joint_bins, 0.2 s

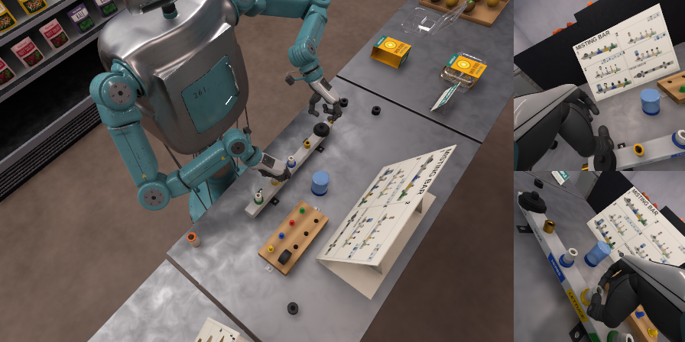R joints 29 22 -58 117 10 -81 43, 393 -31 74, 0 2 -100, 93 38 1, 6, tips 18 32 106, 18 61 108, 6 45 63. L joints 45 60 -58 136 30 -77 89, 416 200 175, 8 -28 -96, -97 -23 -1, 15, tips 17 -26 106, 17 -68 108, 7 -44 74. Torso joints 401. Base. Camera 775 -449 1049, -39 35 -85, 76 64 -9

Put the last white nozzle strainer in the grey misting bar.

127 128 128 127 127 129 128 4 128 128 128 128 128 128 128 128 128 128 128 128 128 128 128 128 41 128 128 128 128 128 128 128 128 128 128 128 128 128
